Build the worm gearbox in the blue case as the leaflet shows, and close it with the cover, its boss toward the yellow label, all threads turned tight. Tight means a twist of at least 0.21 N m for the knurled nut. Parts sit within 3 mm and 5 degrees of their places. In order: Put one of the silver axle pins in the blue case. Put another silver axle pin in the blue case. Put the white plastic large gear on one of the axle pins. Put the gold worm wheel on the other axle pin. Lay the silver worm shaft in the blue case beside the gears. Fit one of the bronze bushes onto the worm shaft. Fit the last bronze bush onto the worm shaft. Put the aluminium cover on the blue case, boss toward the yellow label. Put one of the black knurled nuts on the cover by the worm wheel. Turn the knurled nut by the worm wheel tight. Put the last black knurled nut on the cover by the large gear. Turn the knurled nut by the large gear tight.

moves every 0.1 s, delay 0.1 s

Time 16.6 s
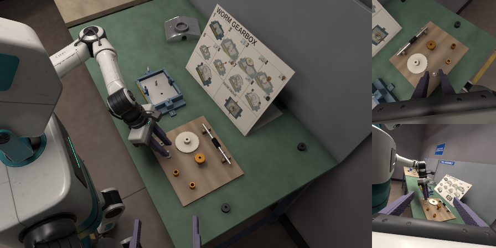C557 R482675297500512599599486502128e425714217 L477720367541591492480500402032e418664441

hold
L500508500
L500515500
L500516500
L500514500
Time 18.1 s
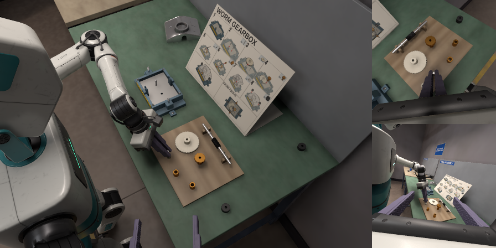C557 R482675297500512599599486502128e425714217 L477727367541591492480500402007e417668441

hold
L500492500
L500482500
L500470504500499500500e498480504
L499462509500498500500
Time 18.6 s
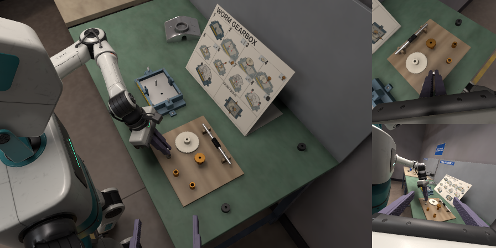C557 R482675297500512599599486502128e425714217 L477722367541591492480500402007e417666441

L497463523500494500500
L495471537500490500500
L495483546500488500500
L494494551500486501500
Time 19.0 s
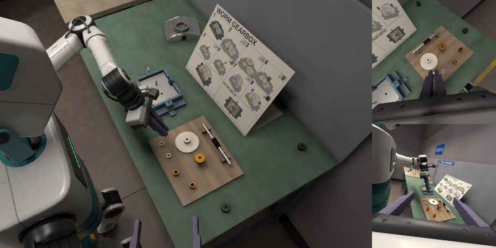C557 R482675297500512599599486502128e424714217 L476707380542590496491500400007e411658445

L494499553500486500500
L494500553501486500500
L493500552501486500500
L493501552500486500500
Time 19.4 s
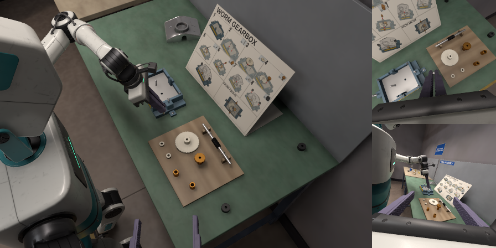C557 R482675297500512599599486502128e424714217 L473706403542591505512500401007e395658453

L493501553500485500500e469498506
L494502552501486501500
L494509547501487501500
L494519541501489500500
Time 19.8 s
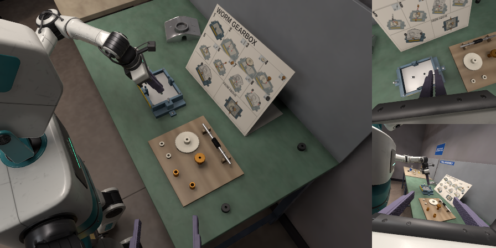C557 R482675297500512599599486502128e425715217 L470707426539591514533500406007e381659456

L496525527501493499500
L499525512500497500500
L500518503500499500500
L500511500
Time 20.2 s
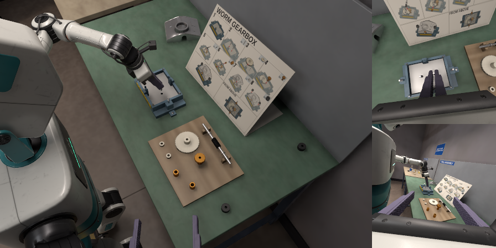C557 R482675297500512599599486502128e425715217 L469718436538591517541500409007e375662456

hold
hold
hold
L500503500
L500507500
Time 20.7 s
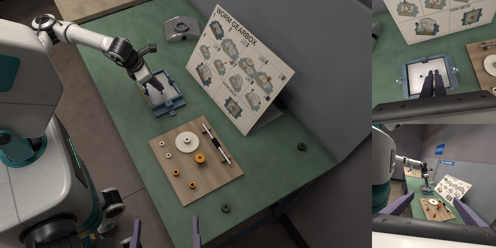C557 R482675297500512599599486502128e425715217 L469719436538591517541500409007e375664456

L500508500
L500506500
L500506499
L500507500
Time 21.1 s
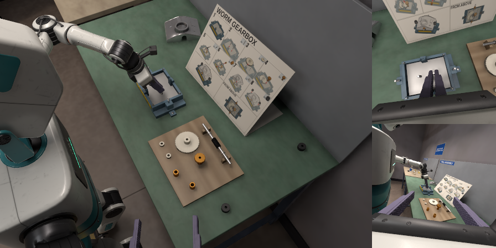C557 R482675297500512599599486502128e425715217 L469722436538591517541500409007e375665456

L500507500
L500505500
L500503500
hold
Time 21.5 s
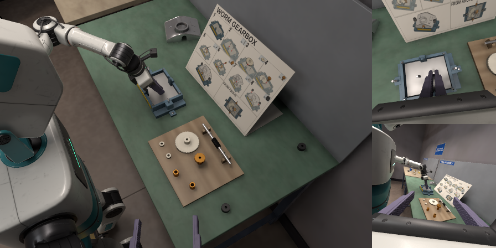C557 R482675297500512599599486502128e425715217 L469725436538591517541500409007e375666456

hold
L500502500500500500516
hold
hold
L500500500
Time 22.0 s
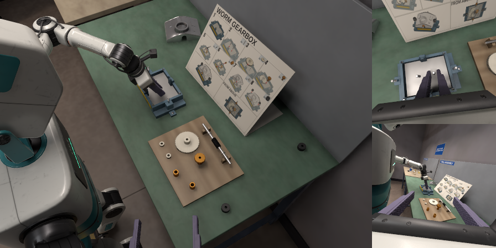C557 R482675297500512599599486502128e425715217 L469725436538591517541500409023e375666456

L500495500
L500487500
L501476497500500500528
L504465493500502500500e508485500
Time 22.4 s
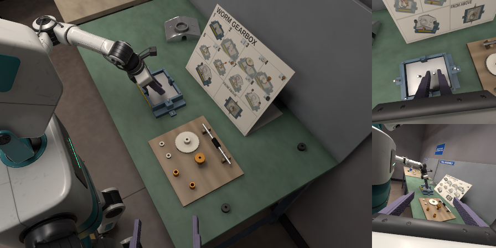C557 R482675297500512599599486502128e425715217 L469721436538591517541500409033e375665456

L509465482500505500500
L516476466500509500500
L521488456500512500500
L523495452500513499500
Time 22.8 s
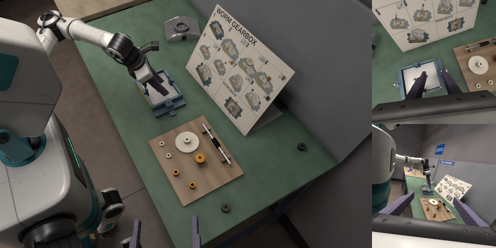C557 R482675297500512599599486502128e425714217 L474709425540590514532500405051e382660456

L523499452500513499500
L523500451500513499500
L523500451500513499500e536497486
L523500452500513499500e537497483
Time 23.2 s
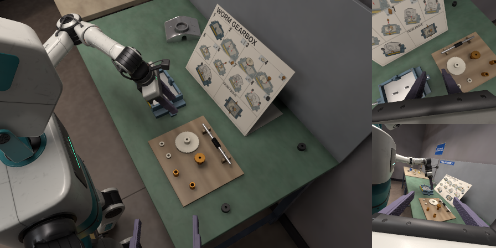C557 R482675297500512599599486502128e425714217 L484708403543590506512500401051e399660451

L522503455500512499500e533502483
L519510460499511499500e527506485
L513518471499508499500e518509488
L508522482500505499500
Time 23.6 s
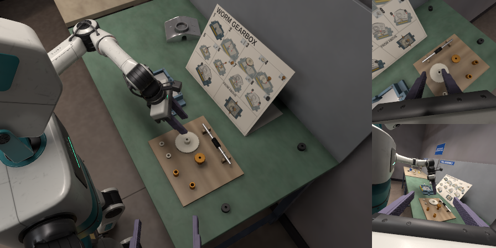C557 R482675297500512599599486502128e425714217 L493711384544590498495500400051e414660443

L504523491500503499500
L501521497
L500514499
L500506500
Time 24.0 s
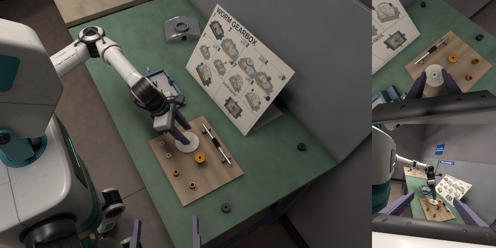C557 R482675297500512599599486502128e425715217 L495721381545589496491500400051e417665441

hold
hold
L500507500
L500514500
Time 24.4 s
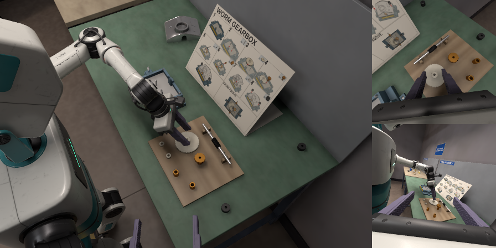C557 R482675297500512599599486502128e425715217 L495722381545589496491500400051e417666441

L500516500
L500514500
L500509501
hold
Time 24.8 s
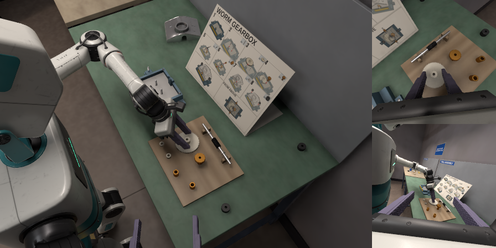C557 R482675297500512599599486502128e425715217 L495728381545589496491500400051e417669441

hold
L500499499500500500460
L500499500500500500460
L500500500500500500460
L500500500500500500460
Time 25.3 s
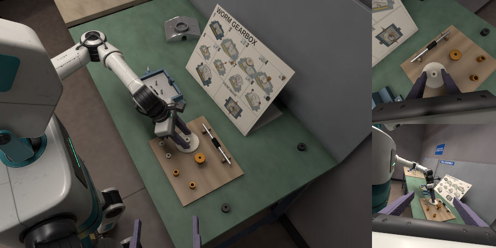C557 R482675297500512599599486502128e425715217 L495728381545589496492500400036e416670441

L500500500500500500475
hold
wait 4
L500492500
L500482500
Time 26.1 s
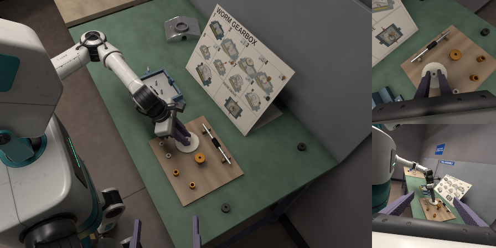C557 R482675297500512599599486502128e425715217 L495728381545589496492500400023e416670441

L498470503500499500500
L495462509500498500500
L490463521500494500500e486479511
L485470533500491500500e477483515
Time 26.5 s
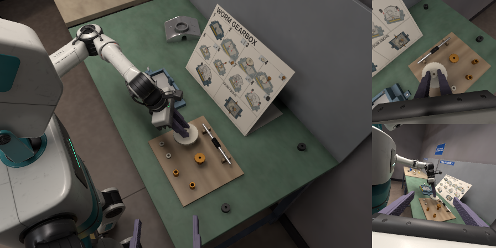C557 R482675297500512599599486502128e425715217 L493714384545589497494500400023e416664442

L481483542500489500500e469492518
L479494547500487500500e464496518
L478499548500487500500
L477500548500487501500
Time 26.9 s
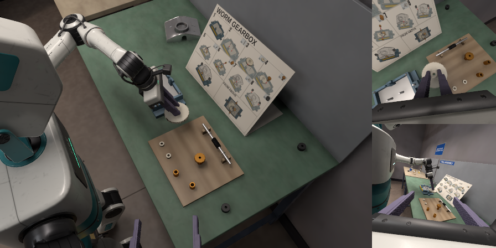C557 R482675297500512599599486502128e425714217 L484708403545589505512500401023e402659450

L477500548500487501500
L478500548501487500500
L477500547501487500500
L477500547500487501500
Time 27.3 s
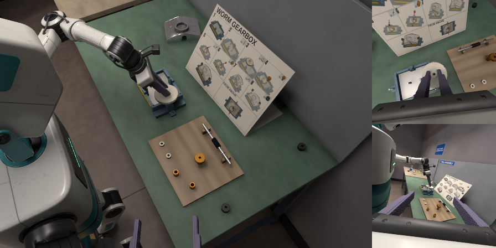C557 R482675297500512599599486502128e425714217 L474708424543589514531500405023e385660455

L478500547500487501500
L479501544501488500500
L484508533501491500500
L490514521500494500500e486500500
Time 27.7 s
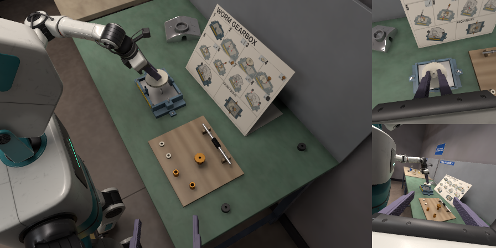C557 R482675297500512599599486502128e425714217 L465709444540589522548500412023e370661456

L496513510
L499508503
hold
L500501499
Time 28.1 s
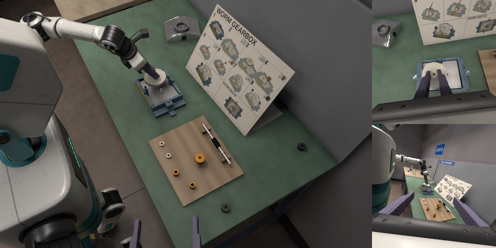C557 R482675297500512599599486502128e425714217 L463714448539589523552500414023e366661456

hold
hold
L500503499
L500507499
L500507500
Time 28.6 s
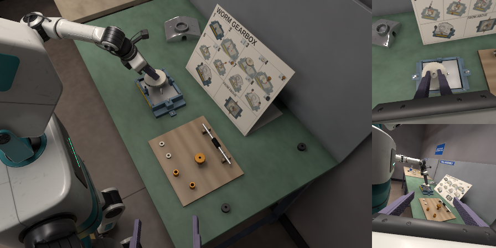C557 R482675297500512599599486502128e425714217 L463715447539589523551500414023e366661456

L500506500
L500508500
L500511500
L500512500
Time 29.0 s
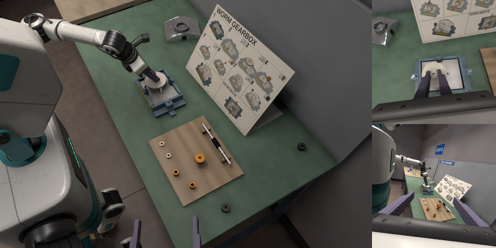C557 R482675297500512599599486502128e425714217 L463718447539589523551500414023e366662456

L500512500
L500510500
L500507500
L500503500
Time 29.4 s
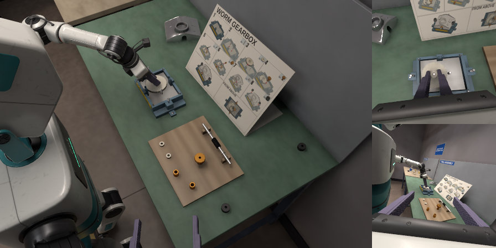C557 R482675297500512599599486502128e425714217 L463723447539589523552500414023e366664456

hold
hold
L500502500500500500516
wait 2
L500502500500500501500
hold
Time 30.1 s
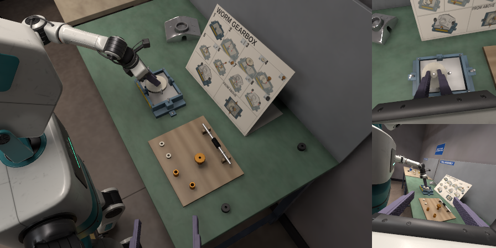C557 R482675297500512599599486502128e425714217 L463723447539589523552500414023e366664456

hold
L500495500
L500487500
L501477497500501500521
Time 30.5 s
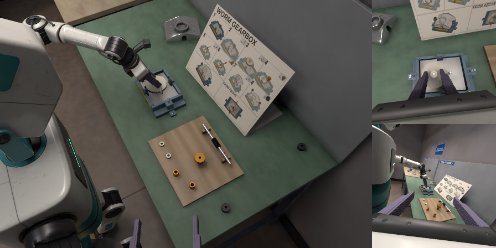C557 R482675297500512599599486502128e425714217 L463723448538589523552500414039e366664456

L503466494
L509465483500504500500
L516475468500508500500
L521487458500511500500e530493498
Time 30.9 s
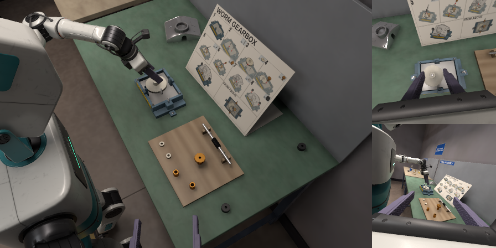C557 R482675297500512599599486502128e425714217 L465710444539589522549500413060e370661456

L523495454500512499500e533493497
L523499453500512499500e534498496
L523500452500513500500
L523500452500513500500
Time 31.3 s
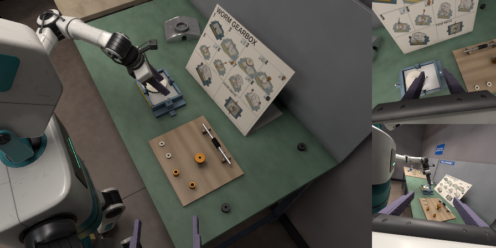C557 R482675297500512599599486502128e425714217 L475707424543589515533500406060e384659455

L523501453500512499500
L523500453499512499500
L523500452499512499500
L523500452500513499500e536498482
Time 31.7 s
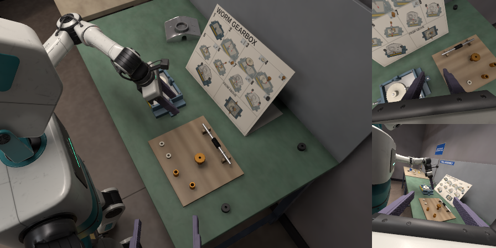C557 R482675297500512599599486502128e425714217 L485707403545589507514500401060e402659450

L522500452500513499500e533496481
L522500453499512499500
L522500453499512499500
L522501454500512499500
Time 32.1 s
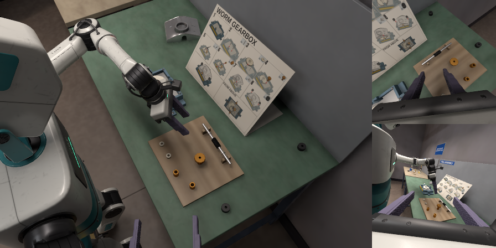C557 R482675297500512599599486502128e425714217 L495707382546589498495500400060e417658441

L519506458500511499500
L515513467499509499500
L510520480499505499500
L505522490500502499500
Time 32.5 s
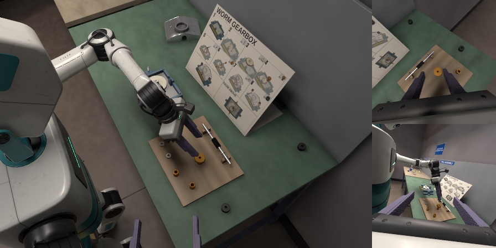C557 R482675297500512599599486502128e425714217 L503710363546588490479500402060e429660431

L501520496500501500500
L501513499
L500506501
hold
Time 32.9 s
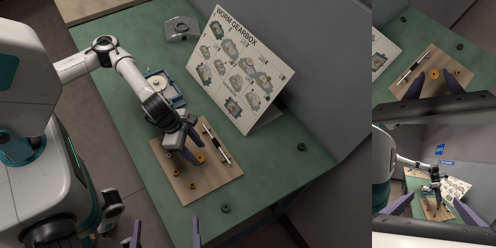C557 R482675297500512599599486502128e425714217 L505718360546588489477500403060e430665429

hold
hold
L500507500
L500514500
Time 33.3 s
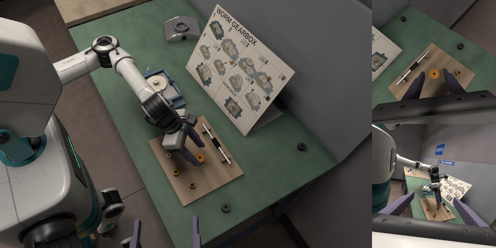C557 R482675297500512599599486502128e425714217 L505719361546588489477500403060e430665429

L500516500
L501514500
L500509500
hold
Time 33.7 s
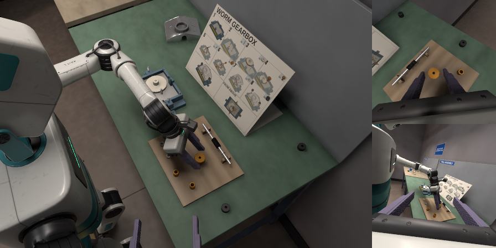C557 R482675297500512599599486502128e425714217 L505725361546588489477500403060e430668429

hold
L500500500500500500460
L500500500500500500460
L500500500500500500460
L500499500500500500460
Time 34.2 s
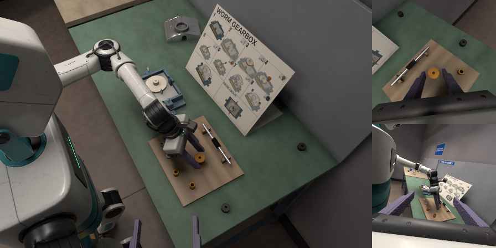C557 R482675297500512599599486502128e425714217 L505725361546588489477500403044e430669429

L500500500500500500465
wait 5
L500492500
L500482501
L499470503
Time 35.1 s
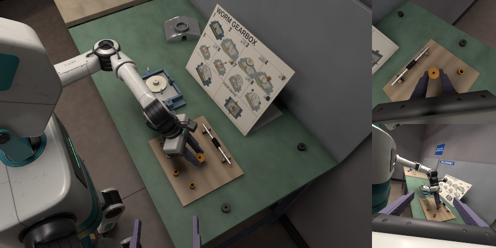C557 R482675297500512599599486502128e425714217 L505724361546588489477500403035e430668429

L496462508500498500500e497476506
L490463520500495500500
L485470531500492500500
L481482540500490500500
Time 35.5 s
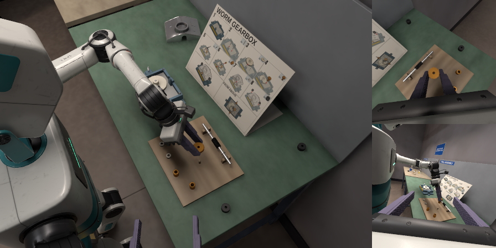C557 R482675297500512599599486502128e425715217 L503710365546588491480500402035e428659432

L479493545500488500500
L478499547500488501500
L477500548500488501500
L477500547500488500500
